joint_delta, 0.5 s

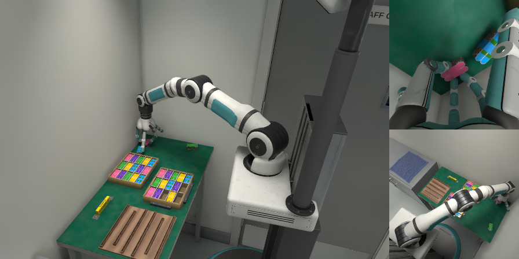R joints 32 70 52 0 58 -24, 668 -373 23, 1 0 -100, 99 -14 0, 27, tips 0 -22 147, 111 -36 131, 12 17 147, -13 18 146, -112 -36 130. Torso joints 684. Base. Camera 144 918 917, 17 -84 -51, -97 -22 4

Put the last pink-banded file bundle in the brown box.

R497431559500510503497t500502499i499500501m499498499r500500500l502501502 B500500500
